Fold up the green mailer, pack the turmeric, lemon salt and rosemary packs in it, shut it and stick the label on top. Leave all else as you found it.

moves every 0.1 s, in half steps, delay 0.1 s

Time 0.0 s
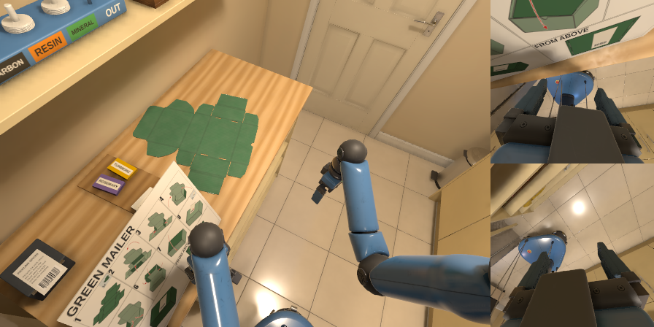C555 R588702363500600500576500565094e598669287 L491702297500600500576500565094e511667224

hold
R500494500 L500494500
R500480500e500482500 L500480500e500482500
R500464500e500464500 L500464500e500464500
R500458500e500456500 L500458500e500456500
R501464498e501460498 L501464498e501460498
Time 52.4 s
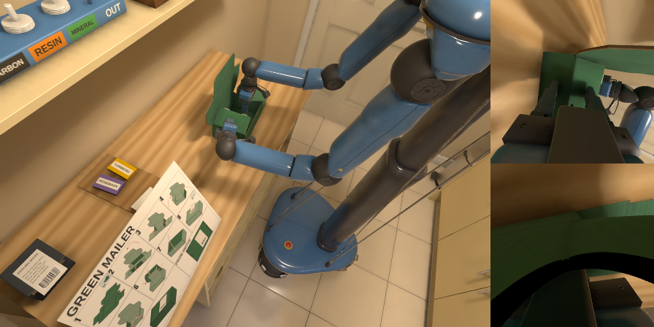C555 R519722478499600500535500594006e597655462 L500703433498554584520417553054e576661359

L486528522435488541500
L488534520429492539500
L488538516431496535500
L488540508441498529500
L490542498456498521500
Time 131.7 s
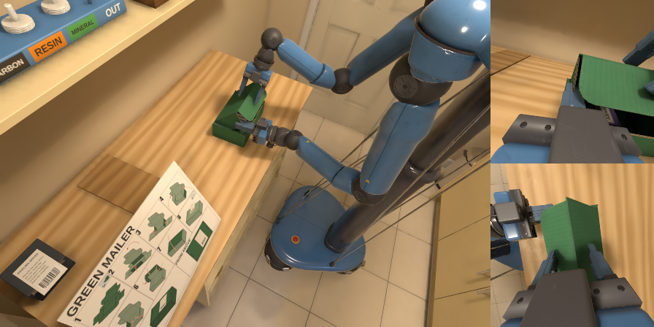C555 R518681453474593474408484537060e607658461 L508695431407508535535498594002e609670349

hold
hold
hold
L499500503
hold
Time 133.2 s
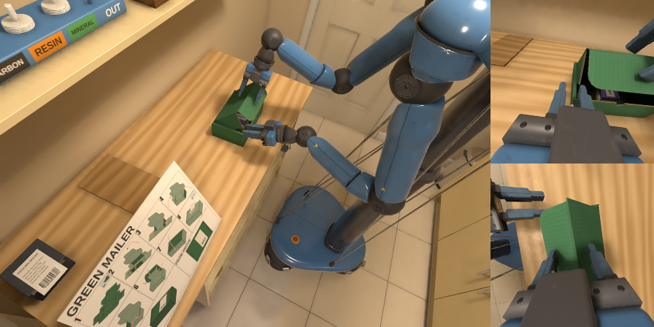C555 R518682453474593474408484537060e607658461 L516694422414537536541508591025e618666340

L477498477472518484500
L467498492474526488500
L461496500477530488500
L455496506477536488500
L444496515473546486500
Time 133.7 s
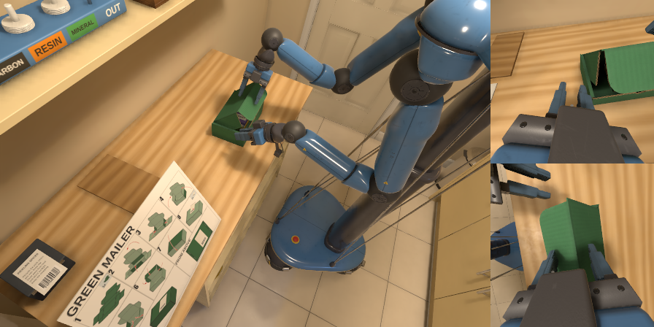C555 R518682453474593474408484537060e607659461 L509693416428558539560523576025e618668352

L433498521470556485500
L428498524469562484500
L430498531468562482500
L439500550468560482500
L454502572473558481500
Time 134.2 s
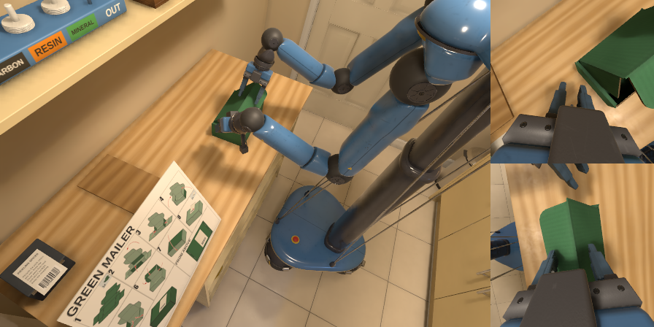C555 R518682453474593474408484537060e607659461 L491692422462578549592527528025e585671369

L476506596478548483500
L491508613481540484500
L499510619482536483500
L502514616485532483500
L502522601487528487500
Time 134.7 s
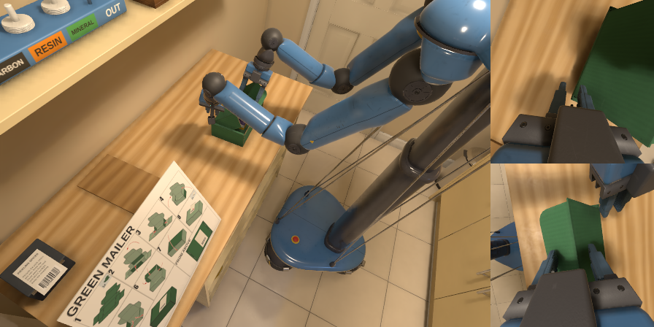C555 R518682452474593474408484537060e607659461 L484694445495591542598513484025e554657388

L502528585489524490500
L509544553493514492500
L516560519498506497500
L523552496
L525526487
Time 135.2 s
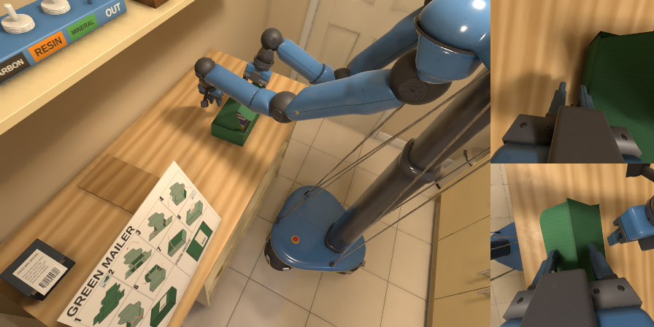C555 R518682453474593474408484537060e607659461 L486705468514594532592499462025e543643403

L517510490
L511506496
hold
hold
hold
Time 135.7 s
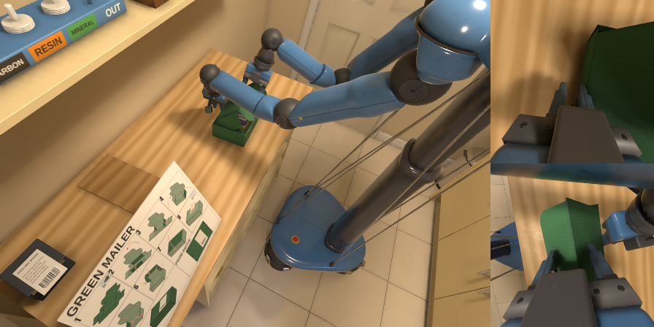C555 R518682452474593474408485537061e607659461 L490707466513594532592500462024e547647401

R500508500505500516500
R501516497510502524500 L503506498
R501524497505502513500
R496530500499500498500
R493534504494500490500
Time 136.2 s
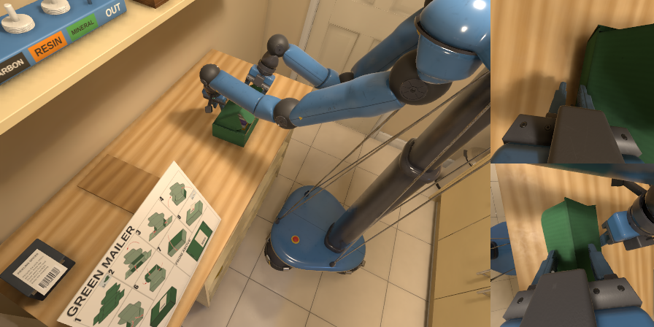C555 R519685452465591478411475537061e613662460 L490707466513594532592500462024e547647401

R490534506494500490500
R490534506499500498500
R493534504503500510500
R503530501509502523500
R511522498512502528497
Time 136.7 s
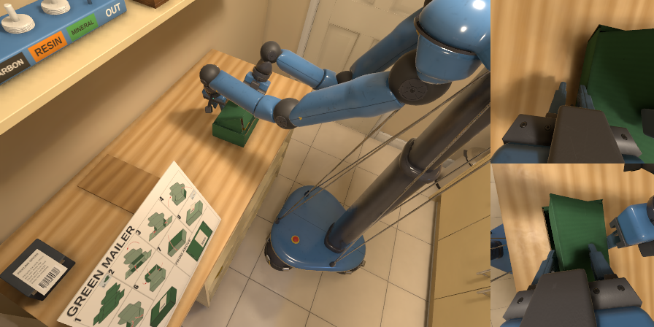C555 R517693452469592475409479537061e612661460 L490708466513594532592500462025e547647401

R516518495508500516496
R516516495501500502500
R514518496492500479500
R511518496485500463500 L497500499
R506518499482500459500 L486496504500498500500
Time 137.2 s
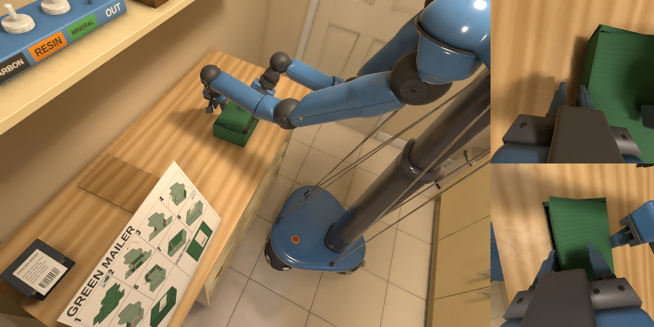C555 R521698451463590479411472537058e619665459 L491708466514594532592500462025e547648401

R506518499484500465500 L475486508
R516506495492500484503 L476466507
R527496491499500498500 L484450505
R538502486502500503500 L493450504
R542510484503500505500 L498460501
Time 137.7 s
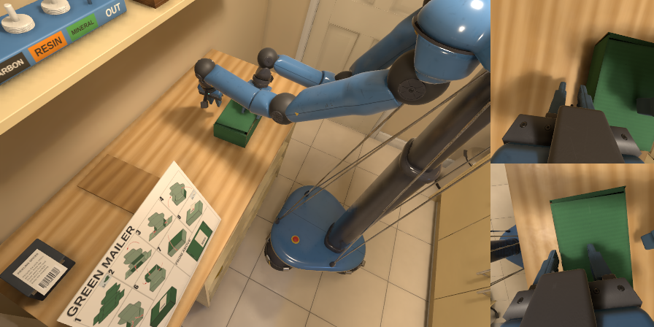C555 R523700450483594470408496538057e612662460 L486703467513594532593500463025e543644403

R528520488 L500478500
R511522496
R500502500
R498480501
R498466501
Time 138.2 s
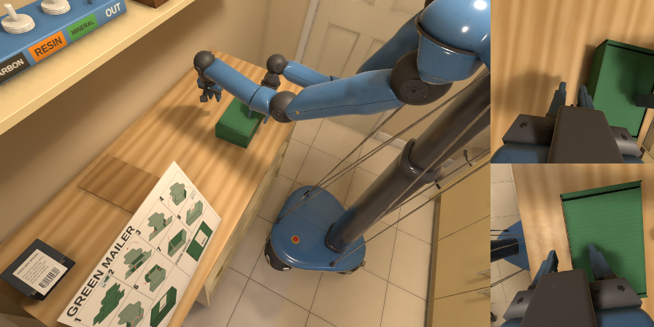C555 R530703447481594471408493538060e619665459 L485696468513594532593500463025e543643403

R502466499
R502478499
hold
hold
hold
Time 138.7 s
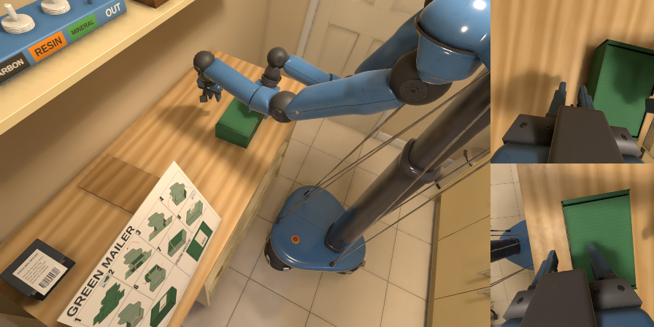C555 R530697447481594471408493538060e617664459 L485696468513594532593500463025e543643403

hold
hold
R502490499e500490500 L502488499e501490502
R502472499e500474500 L502472499e501474502
R502458499e500462500 L500458500e501462502
